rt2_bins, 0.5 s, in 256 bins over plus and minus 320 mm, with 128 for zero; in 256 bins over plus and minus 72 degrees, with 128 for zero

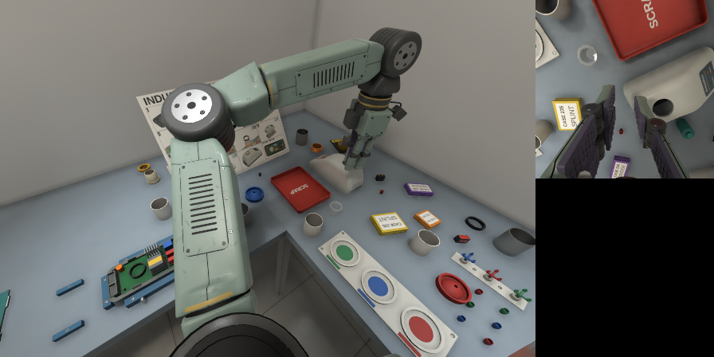R 561 -375 140, -1 1 -100, 98 -21 -1, 22. Base. Camera 234 -27 467, 69 -24 -68, -32 -95 0

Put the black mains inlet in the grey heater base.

0 135 77 120 128 128 117 209 128 128 128
